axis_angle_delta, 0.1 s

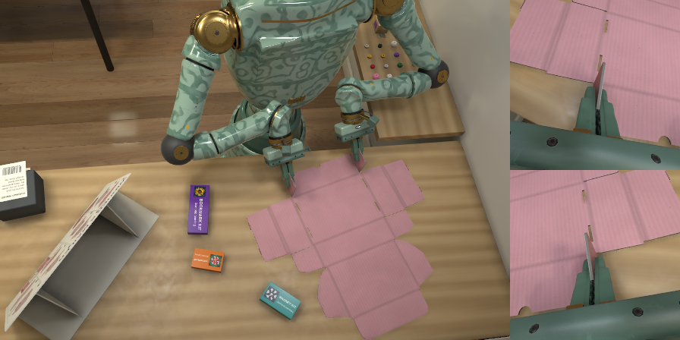R 385 -106 47, 70 3 -72, 5 -100 1, 2. L 373 132 48, 70 4 -72, 5 -100 0, 2. Base. Camera 815 -451 1243, -38 20 -91, 33 94 7

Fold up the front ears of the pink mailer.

right position: 1.1 -0.4 0.6; rotation: -0.03 1.00 -0.04 12.9; gripper: 0.0
left position: 1.2 -0.4 0.6; rotation: -0.04 1.00 0.01 12.7; gripper: 0.0
